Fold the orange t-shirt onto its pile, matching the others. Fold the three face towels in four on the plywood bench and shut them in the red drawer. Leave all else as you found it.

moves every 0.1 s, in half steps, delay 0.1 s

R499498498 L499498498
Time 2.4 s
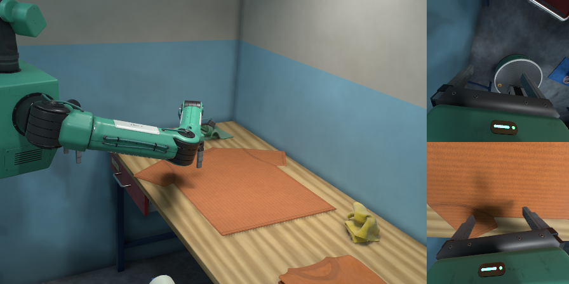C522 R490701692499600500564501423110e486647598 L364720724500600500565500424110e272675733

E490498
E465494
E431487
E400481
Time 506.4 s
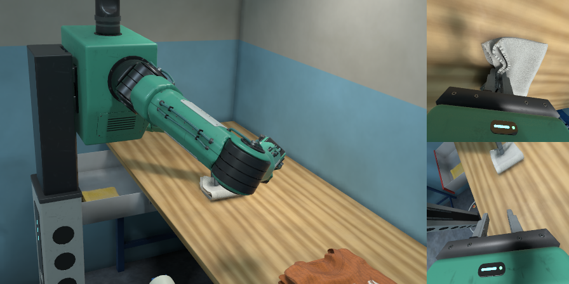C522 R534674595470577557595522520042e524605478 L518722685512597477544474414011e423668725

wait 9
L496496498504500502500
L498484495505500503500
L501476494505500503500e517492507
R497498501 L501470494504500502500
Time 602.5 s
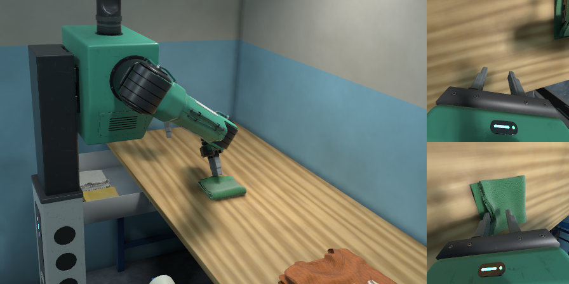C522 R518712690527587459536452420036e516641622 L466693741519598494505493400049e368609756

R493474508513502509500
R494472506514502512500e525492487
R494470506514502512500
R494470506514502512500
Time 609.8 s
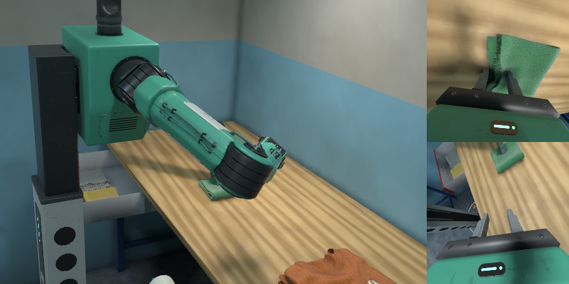C522 R535675596470577557595522521042e525607478 L519723690509598481541479411040e426660732

L499502497496500498496
L500502496495500497500
L498502495496500498495
hold
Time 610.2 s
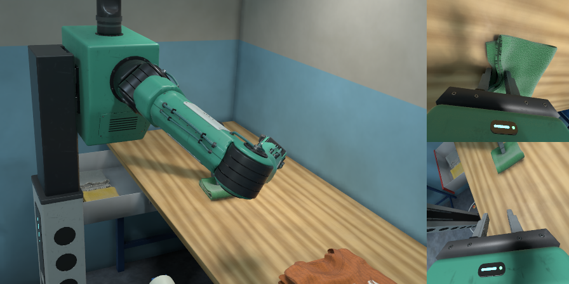C522 R535675596470577557595522521042e525607478 L519723689511597477540475412031e425661732

L497502496499500502496
L498502495
L500502496500500500495
L500500496e506498501
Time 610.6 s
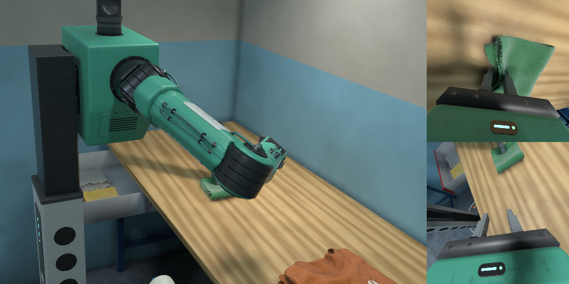C522 R535675596470577557595522521042e525607478 L519723688511597476540474412023e426661731

L500502496500500500494e506496501
L500502496
L499502497
L497502496
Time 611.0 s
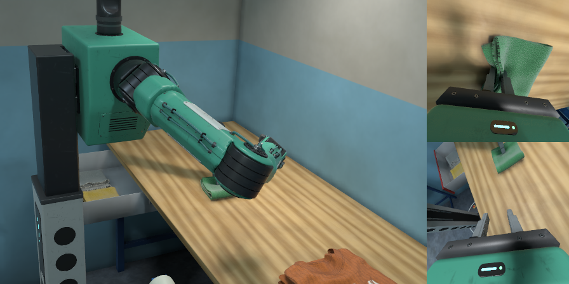C522 R535675596470577557595522521042e525607478 L520722687511597476540474412015e427660731

L497502496500500500493
L498504499500500500493
L497506501500500500495
L497504501500500500495
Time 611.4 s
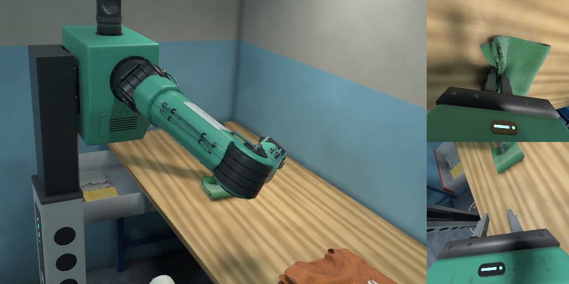C522 R535675596470577557595522521042e525607478 L520722687511597476540474412010e427660731

hold
hold
L498494499504498502500
L498480495
L499472493504500502500
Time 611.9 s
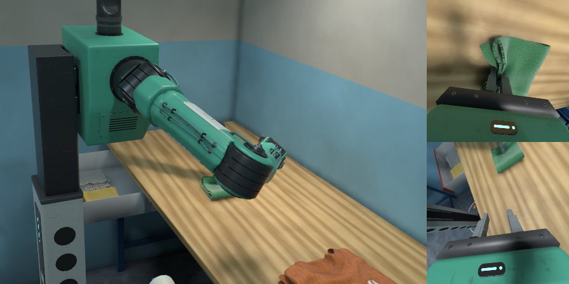C522 R535675596470577557595522521042e525607478 L520721686511597477541475412008e427660731

L502470492504500502500
L502468492505500503500
L502468492
L503470490504500500500
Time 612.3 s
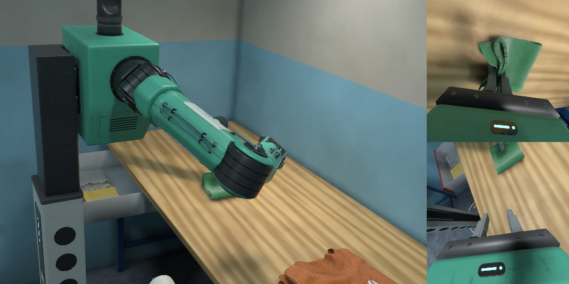C522 R535675596470577557595522521042e525607478 L521716685509598480541478412008e430659732

L502472488505498503500
L503472486505498503500
L505472487505500503500
L504474488507500504500
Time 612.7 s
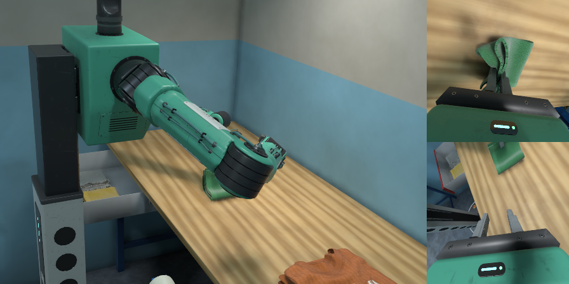C522 R535675596470577557595522521042e525607478 L522710682508598484542482411008e434658731

L504476488507498504500
L500484491
hold
L497498501
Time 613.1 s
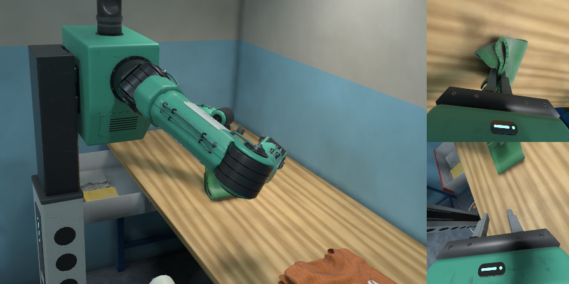C522 R535675596470577557595522521042e525607478 L523705680506599487543486411008e438657730

hold
hold
hold
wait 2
L496486498504500500500
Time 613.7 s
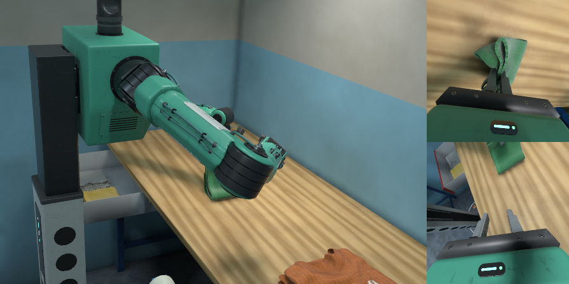C522 R535675596470577557595522521042e525607478 L523705680506599487543486411008e438657730

L496476495506498501500
L497470494507498504500
L497472496507498504500
L497470496507496504500
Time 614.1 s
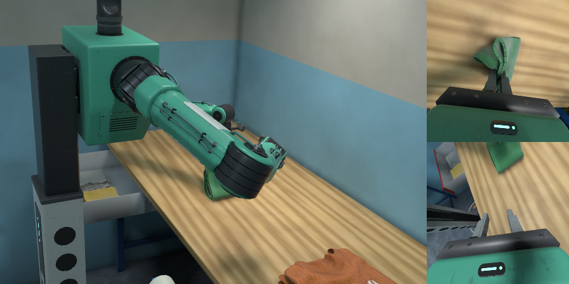C522 R535675596470577557595522521042e525607478 L523700678504600491544490411008e440656730

L497472494507496504500
L497470494507498504500
L495472497507498504500
L482476508505498503500
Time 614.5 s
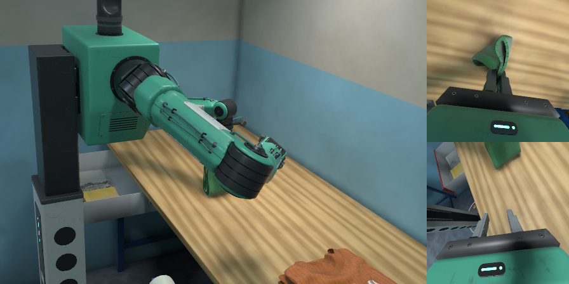C522 R535675596470577557595522521042e525607478 L523694677502600496546495411008e444655729

L468482521504500502500
L461486531504500502500
L461486531
L461486529504500502500e471486528
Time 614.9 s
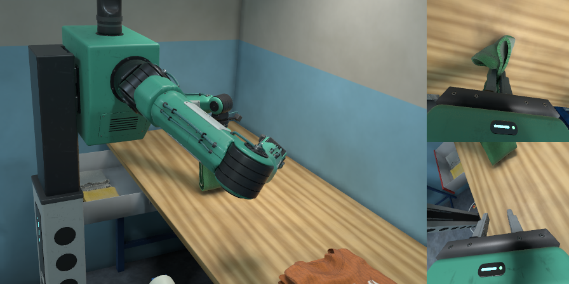C522 R535675596470577557595522521042e525607478 L517691682501600498547498412008e441653732

L461486529e471484528
L461486529504500502500
L460486528
L455490533
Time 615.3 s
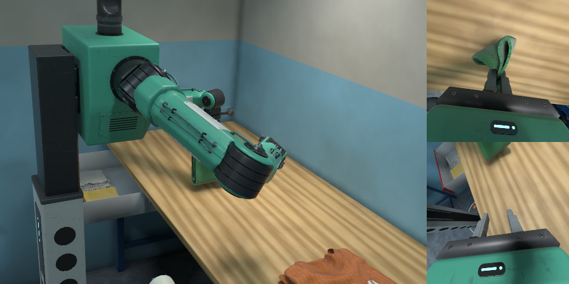C522 R535675596470577557595522521042e525607478 L509688688500600500547500411008e434651738

L448494538
L444498540
L442498539
L445498538
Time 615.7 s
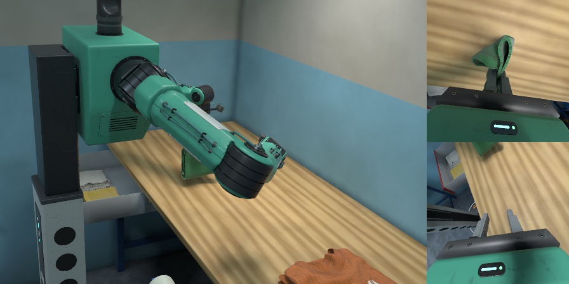C522 R535675596470577557595522521042e525607478 L499687695500600500547499411008e422648744

L446498537
L446498537
L449498536
L467498523
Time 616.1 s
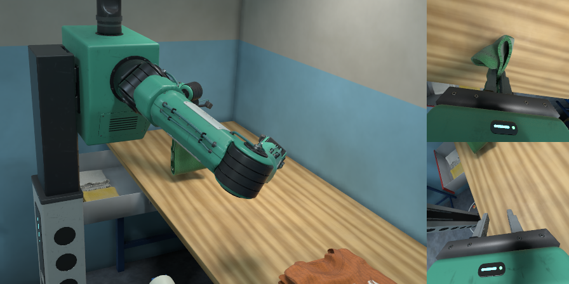C522 R535675596470577557595522521042e525607478 L487687703500600500547499411008e409643749

hold
hold
L500498500
hold
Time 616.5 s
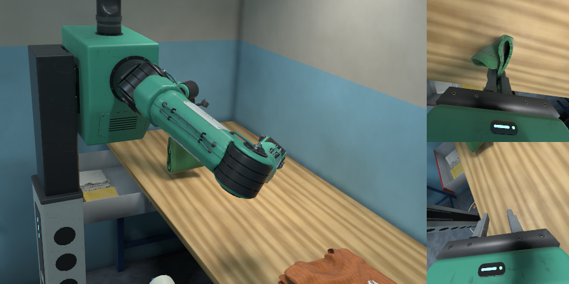C522 R535675596470577557595522521042e525607478 L485687705500600499547499411008e404641751

hold
hold
hold
hold
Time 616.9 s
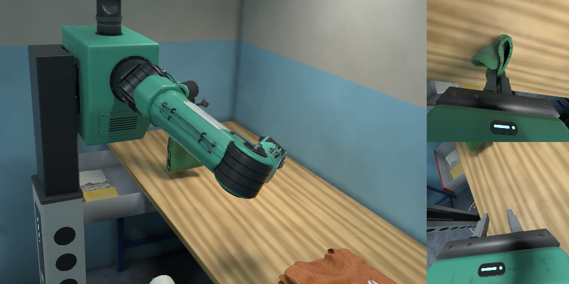C522 R535675596470577557595522521042e525607478 L485687705500600499547499412008e404641751

hold
hold
hold
hold
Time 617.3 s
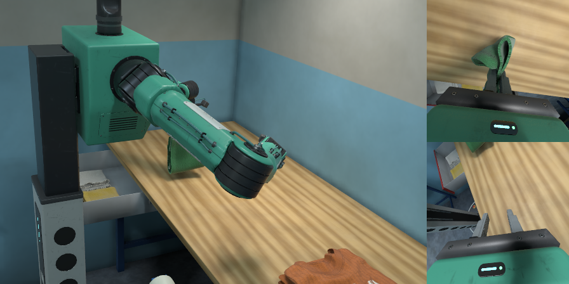C522 R535675596470577557595522521042e525607478 L485687705500600499547500412008e404641751

hold
hold
hold
hold
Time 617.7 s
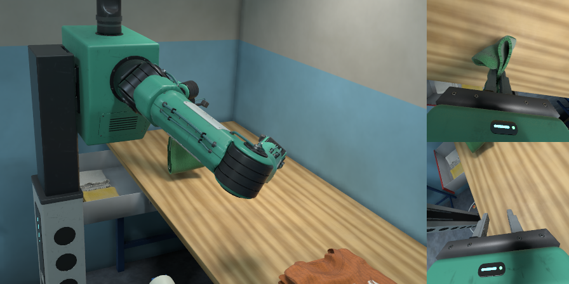C522 R535675596470577557595522521042e525607478 L485687705500600499547500412008e404641751

hold
hold
hold
hold
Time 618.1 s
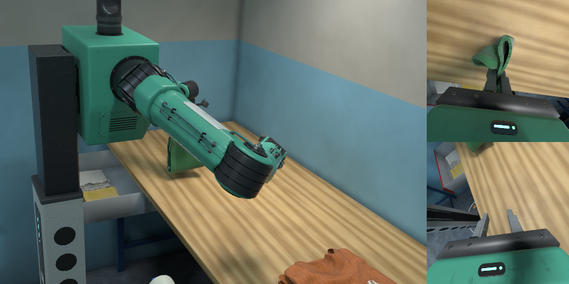C522 R535675596470577557595522521042e525607478 L485687705500600499547500412008e404641751

hold
hold
hold
hold
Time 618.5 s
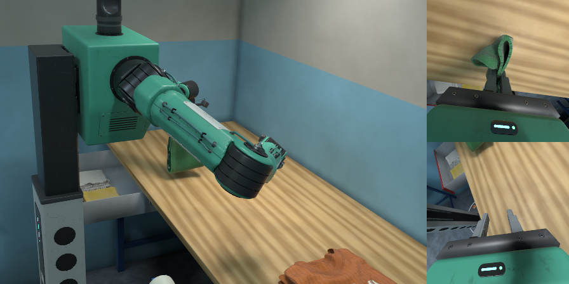C522 R535675596470577557595522521042e525607478 L485687705500600499547500412008e404641751

hold
hold
hold
hold
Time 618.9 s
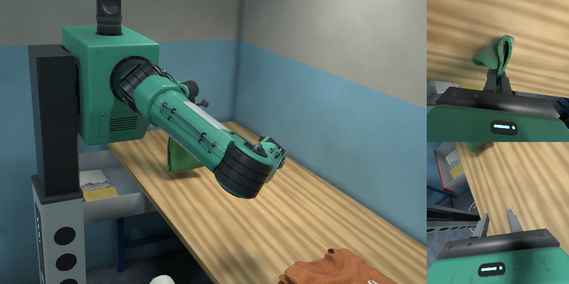C522 R535675596470577557595522521042e525607478 L485687705500600499547500412008e404641751

hold
hold
hold
L495498502
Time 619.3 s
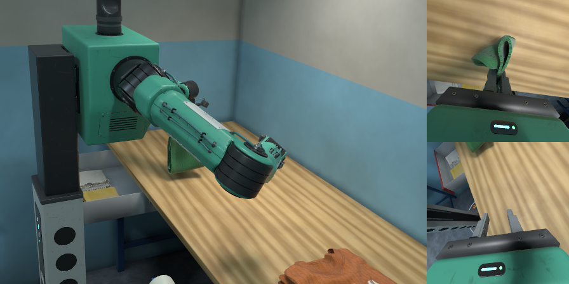C522 R535675596470577557595522521042e525607478 L485687705500600499547500412008e404641751

L475500513
L453500527
L441500534
L440500536
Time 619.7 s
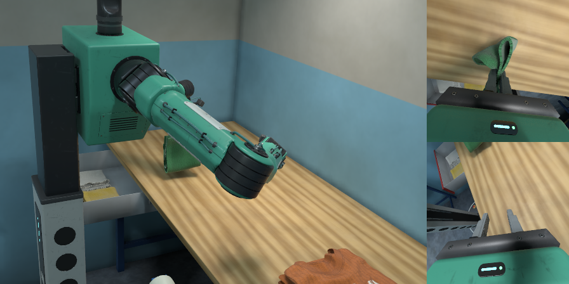C522 R535675596470577557595522521042e525607478 L479687709500600500547499412008e398638752

L440500536
L442500535
L443500533
L443500533
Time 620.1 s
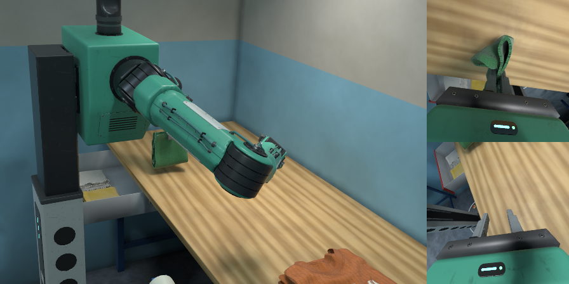C522 R535675596470577557595522521042e525607478 L466687717500600500546499411008e383627755

L443500533
L442500535
L442500535
L442500535
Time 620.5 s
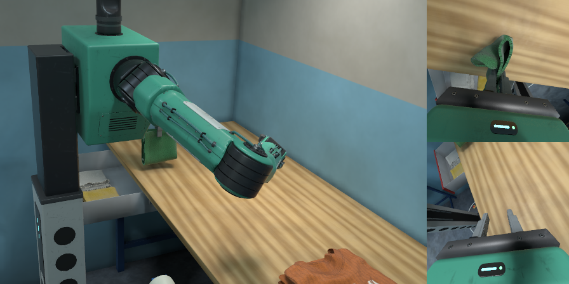C522 R535675596470577557595522521042e525607478 L454688724500600500546500411008e371614756

L443500533
L442500532
L437500527
L434500521502498501500
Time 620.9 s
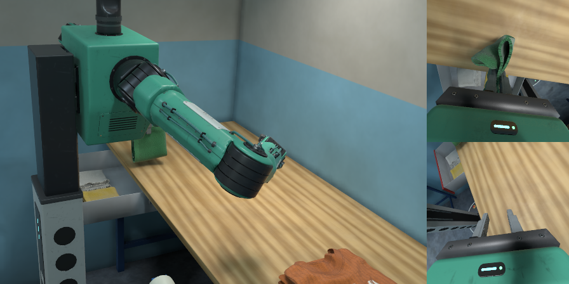C522 R535675596470577557595522521042e525607478 L442688731500600500546500411008e362597755

L430502519
L430500521
L430500521e481426481
L430500519
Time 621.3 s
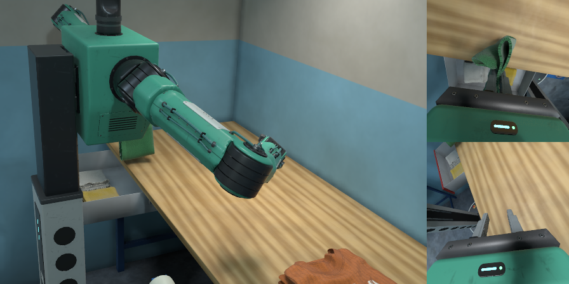C522 R535675596470577557595522521042e525607478 L427689736500600500547500412008e357578752

L432500520
L430500521
L430502521
L430500521
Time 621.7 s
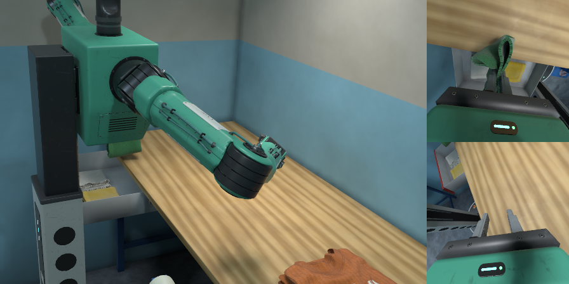C522 R535675596470577557595522521042e525608478 L413689740500600500547500412008e354564748

L432500520
L430500519
L429506514504500502500
L430510508505500503500
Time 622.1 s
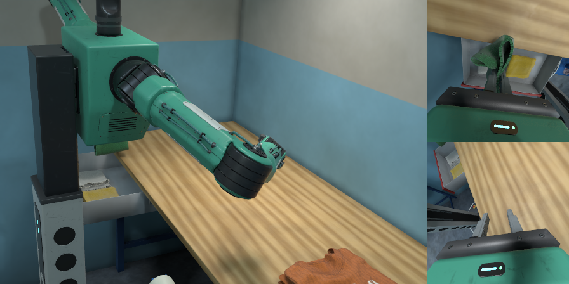C522 R535675596470577557595522521042e525608478 L398690745500600500547500412008e354553744

L428512507507500504500
L428512507507500504500
L428512507507498504500
L433514507507498504500
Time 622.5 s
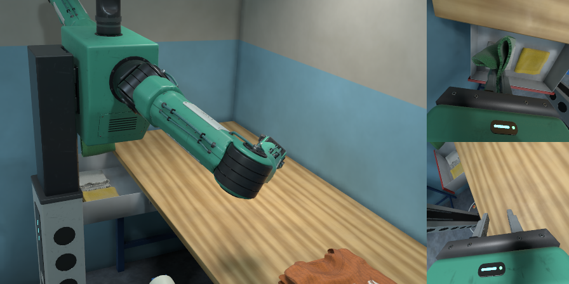C522 R535675596470577557595522521042e525608478 L383693746498600504547504412008e354550742

L450526516507500504500
L467540523507500504500
L476546528507500504500
L478546529507500504500
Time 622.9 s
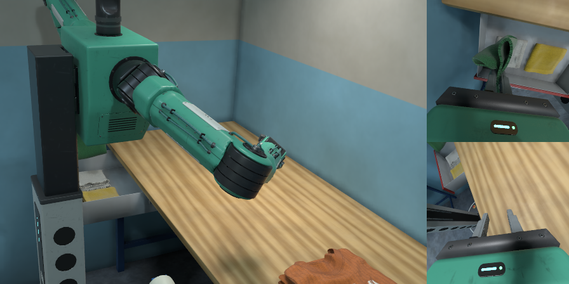C522 R535675596470577557595522521042e525608478 L373699750496600508547509412008e351554742

L477546526507500504500
L478544524507500504500
L485538519507500504500
L492532514505500503500
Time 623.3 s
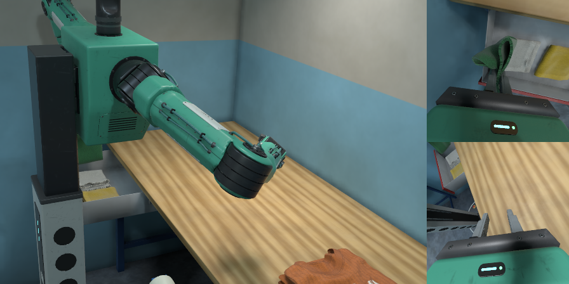C522 R535675596470577557595522521042e525608478 L369710756494599512546513412008e349564745

L493528510505500503500
L493528510
L493528508504500502500
L495526509504500502500
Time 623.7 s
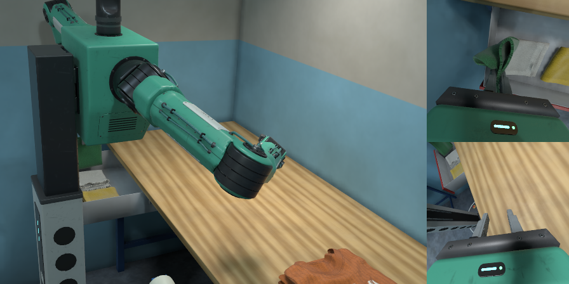C522 R535675596470577557595522521042e525608478 L367716758492599514546516413008e350571747

L497516505504500502500
hold
hold
hold
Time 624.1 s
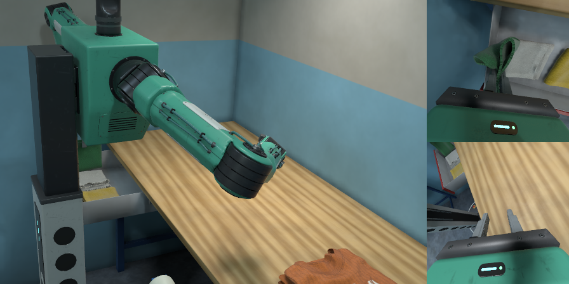C522 R535675596470577557595522521042e525608478 L367720759492599515546517413008e350575748

hold
L498498499
L499498497
hold
hold
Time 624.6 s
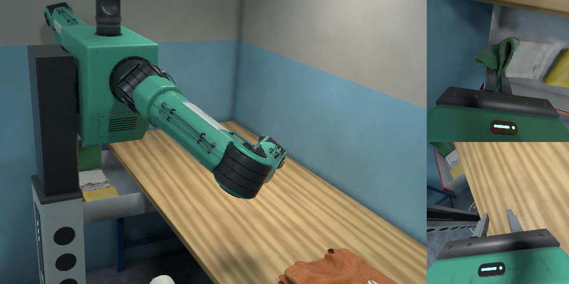C522 R535675596470577557595522521042e525608478 L367720759492599515546517413008e350575748

hold
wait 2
L496508503504500502500
L493518505505500503500
L492524507506500501500
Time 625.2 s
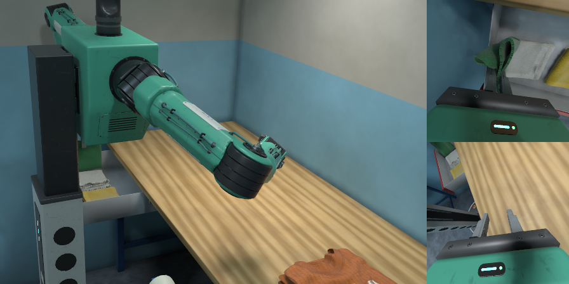C522 R535675596470577557595522521042e525608478 L367721759491598516546518413008e350576748

L493524505505500503500
L500516496507500504500
L506510485509500505500
L509506480511500506500
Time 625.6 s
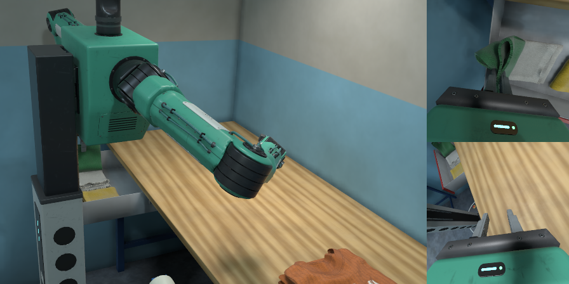C522 R535675596470577557595522521042e525608478 L366726759489597520545522414008e352581750

L510504478511500506500
L509506480511500506500
L509506480509500505500
L510508478511500506500
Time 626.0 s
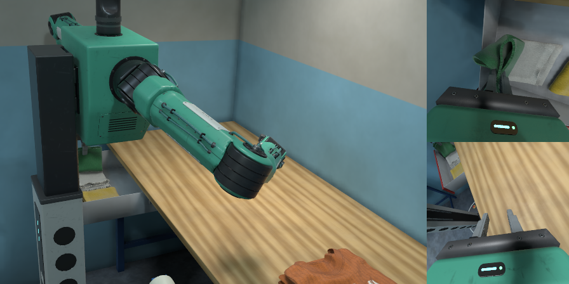C522 R535675596470577557595522521042e525608478 L369727755486596526545530416008e353585751

L512512474513500505500
L512514474513500505500
L511514476512500507500
L512514474512500507500
